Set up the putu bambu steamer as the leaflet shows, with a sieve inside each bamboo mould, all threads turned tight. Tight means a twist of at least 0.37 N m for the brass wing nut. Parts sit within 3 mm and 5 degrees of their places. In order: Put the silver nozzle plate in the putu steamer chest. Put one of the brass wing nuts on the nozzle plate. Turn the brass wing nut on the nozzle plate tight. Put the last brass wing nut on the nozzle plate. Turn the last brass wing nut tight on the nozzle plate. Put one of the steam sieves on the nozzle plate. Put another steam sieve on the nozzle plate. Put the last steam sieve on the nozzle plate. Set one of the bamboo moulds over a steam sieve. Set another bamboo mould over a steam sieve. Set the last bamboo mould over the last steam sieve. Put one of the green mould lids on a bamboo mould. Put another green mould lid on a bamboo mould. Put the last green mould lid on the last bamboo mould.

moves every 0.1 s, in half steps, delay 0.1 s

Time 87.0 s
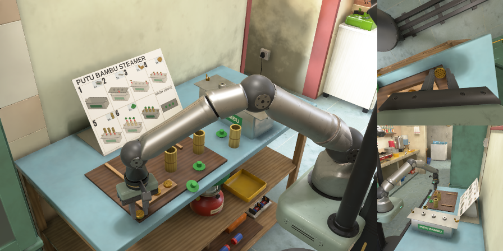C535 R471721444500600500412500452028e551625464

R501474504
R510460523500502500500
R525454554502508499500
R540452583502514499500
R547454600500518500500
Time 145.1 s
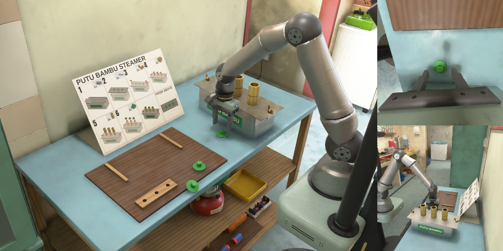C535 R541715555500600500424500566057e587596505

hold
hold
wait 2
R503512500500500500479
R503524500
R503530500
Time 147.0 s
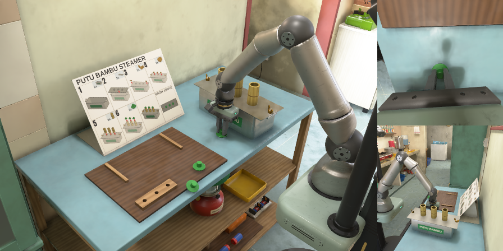C535 R542723555500600500424500565016e583599508

R500470503
R502446509500502500500
R502424516
R501404524500504500500
R500394530499506498500
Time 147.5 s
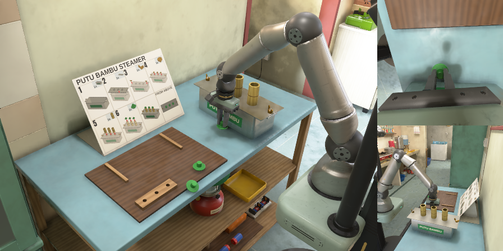C535 R542711557500600500425500566016e589595505

R501392532499508498500
R502392533500508500500
R502394539500508500500
R502398546500508500500
R503414560500508500500
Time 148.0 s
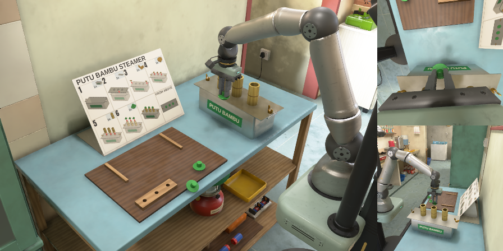C535 R542681566500600500430500571016e597591501

R504434572500506500500
R504468589499506498500
R504496602500508500500
R504514605500506500500
R506518595502504499500
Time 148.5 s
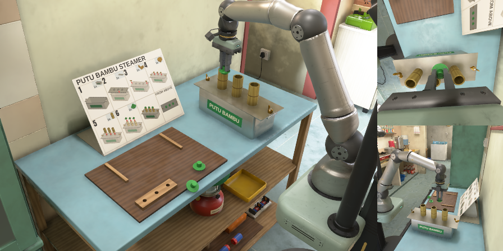C535 R543667587500600499435500576016e591597512

R504516572
R502512546501502502500
R502506523
hold
R498500501
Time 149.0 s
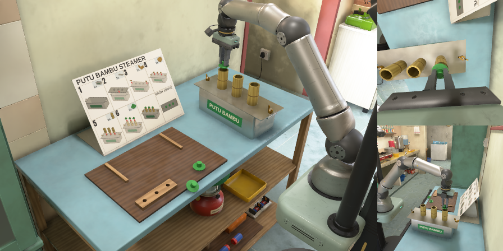C535 R544670605500600500437500578016e586606525

hold
hold
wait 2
R500502500
R501506502502500499500
R501508502
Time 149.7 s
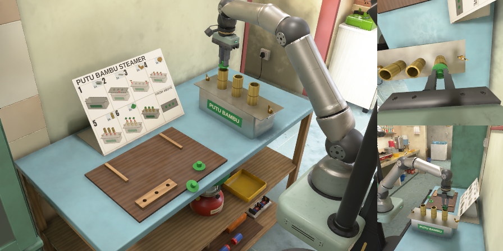C535 R544671605500600500437500578016e586606525

R501510502500500497500
R500510503
R498510501
R500510500
R500510500
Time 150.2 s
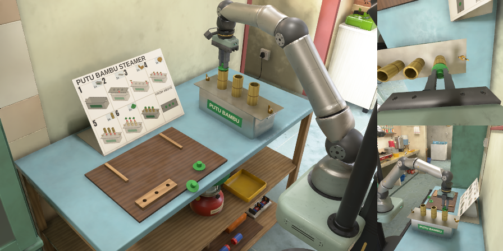C535 R544673605501600500437501578016e585607525

R500510500
R500510500
R500508500
hold
R500500500500500500500
hold
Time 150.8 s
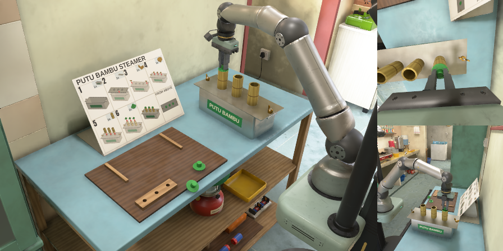C535 R544675605501600501437500578016e585607525

hold
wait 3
R500500500500500500520
hold
hold
hold
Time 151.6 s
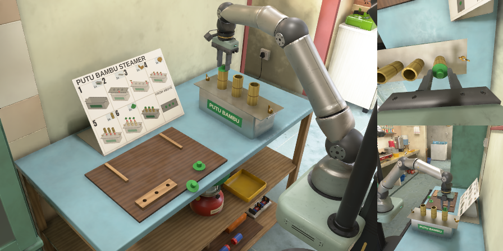C535 R544675605501600501437500578036e585607525

hold
R499482496500498500500
R497454490500496500500
R491438464500488500500
R484438435500476500500
R477460410500468500500
